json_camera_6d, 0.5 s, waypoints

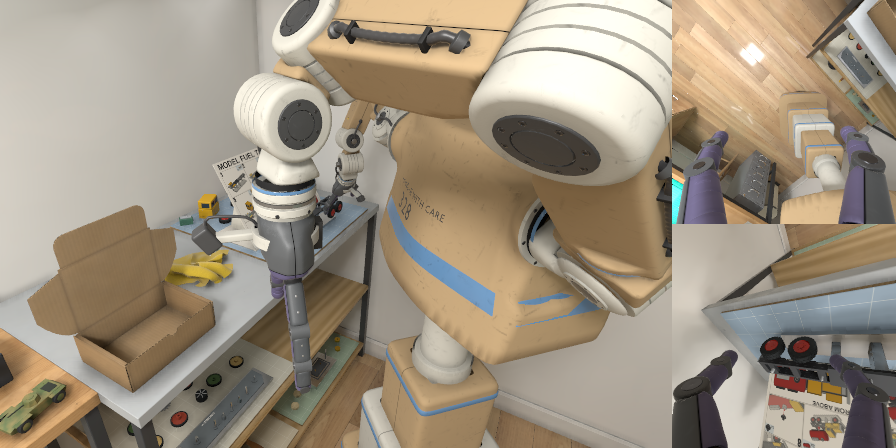R 13 -76 1408, -13 46 88, -76 53 -39, 108, tips 0 -63 146, 0 62 147. L -53 116 452, -3 89 46, -29 -45 85, 126, tips 0 75 146, 0 -74 147. Base. Camera 690, 3 -89 -46
{"right": {"position": [0.013, -0.076, 1.408], "rotation": [0.642, 0.716, -0.275, -0.756, 0.529, -0.387], "gripper": 0.108, "thumb": [0.000, -0.063, 0.146], "index": [0.000, 0.062, 0.147]}, "left": {"position": [-0.053, 0.116, 0.452], "rotation": [-0.957, 0.108, -0.270, -0.290, -0.449, 0.845], "gripper": 0.126, "thumb": [0.000, 0.075, 0.146], "index": [0.000, -0.074, 0.147]}, "base": [0.000, 0.000, 0.000]}

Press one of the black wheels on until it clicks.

{"right": {"position": [-0.012, -0.112, 1.442], "rotation": [0.031, 0.676, -0.736, -0.997, -0.033, -0.072], "gripper": 0.110, "thumb": [0.000, -0.063, 0.146], "index": [0.000, 0.063, 0.147]}, "left": {"position": [-0.054, 0.116, 0.452], "rotation": [-0.957, 0.107, -0.271, -0.289, -0.450, 0.845], "gripper": 0.126, "thumb": [0.000, 0.075, 0.146], "index": [0.000, -0.074, 0.147]}, "base": [0.000, 0.000, -0.001]}
